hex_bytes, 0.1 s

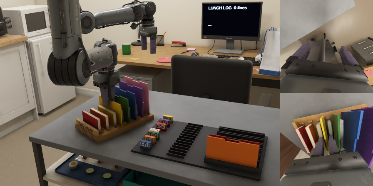R -144 464 1118, 0 100 0, 76 0 65, 20. L 31 362 1563, 0 100 0, -42 0 91, 94. Base. Camera 1410, -1 36 93, 100 4 0

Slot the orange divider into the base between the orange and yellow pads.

800800800800800800C9A800800800800800800000800800800
